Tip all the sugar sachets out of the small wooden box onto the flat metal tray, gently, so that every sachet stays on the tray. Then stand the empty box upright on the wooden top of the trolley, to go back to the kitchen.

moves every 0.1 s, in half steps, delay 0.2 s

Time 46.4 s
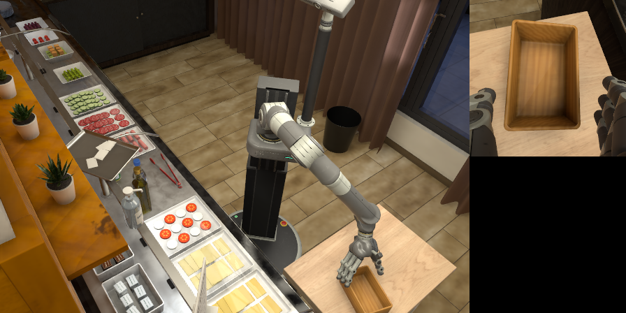C544 R647877468505588452404490473152t500407676i530591678m500591678r470590678e573748520

R496454512e482470510
hold
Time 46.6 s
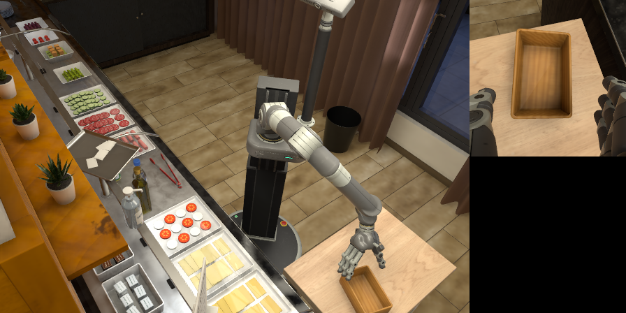C544 R647868470505588452404490472152t500407676i530591678m500591678r470590678e570742523

hold
hold
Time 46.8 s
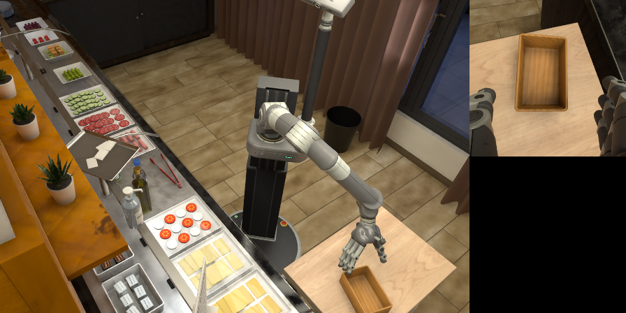C544 R646864471505588452404490473152t500407676i530591678m500591678r470590678e569741523

hold
R498498501
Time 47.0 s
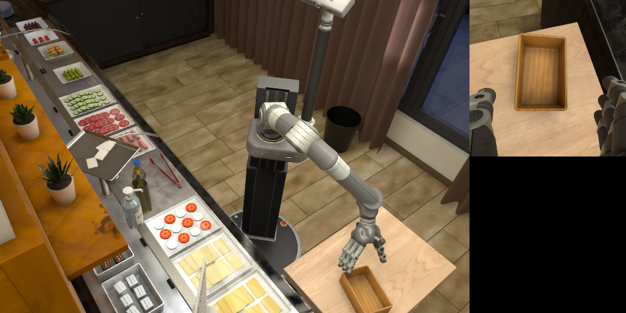C544 R647865471504588453404490473152t500407676i530591678m500591678r470590678e570741523

hold
hold
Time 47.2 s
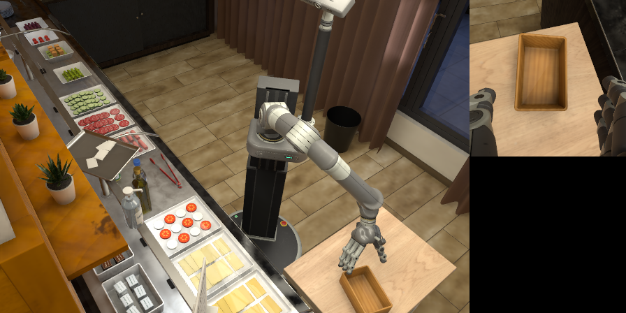C544 R646864471504588452404490473152t500407676i530591678m500591678r470590678e570741523

hold
hold
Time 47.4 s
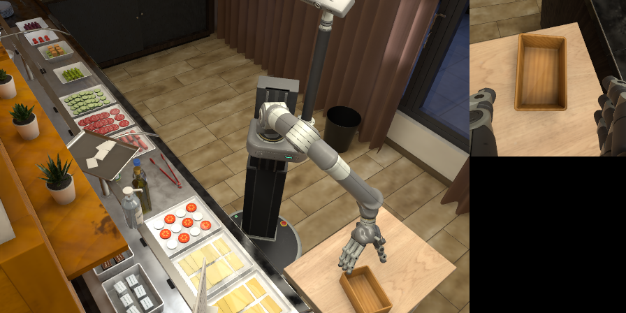C544 R646864471504588453404490473152t500407676i530591678m500591678r470590678e569741523

hold
hold
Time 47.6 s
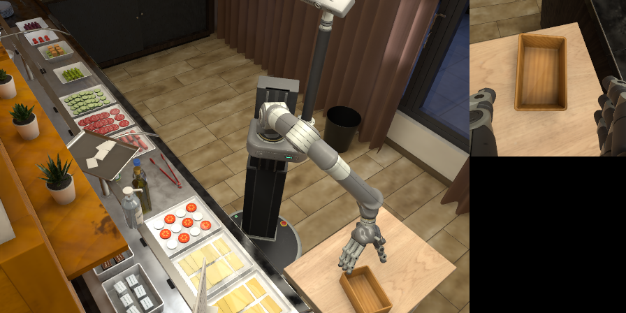C544 R646864471504588452404490473152t500407676i530591678m500591678r470590678e569741523

R500500500
hold
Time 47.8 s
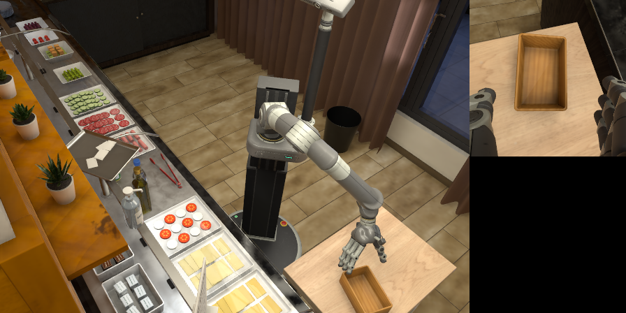C544 R646864471504588453404490473152t500407676i530591678m500591678r470590678e569741523

hold
hold
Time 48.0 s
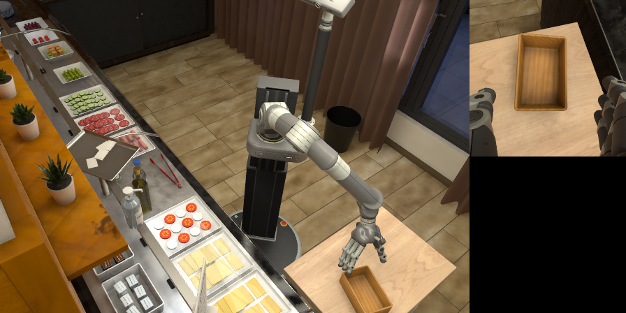C544 R646864471504588452404490473152t500407676i530591678m500591678r470590678e570741523

done
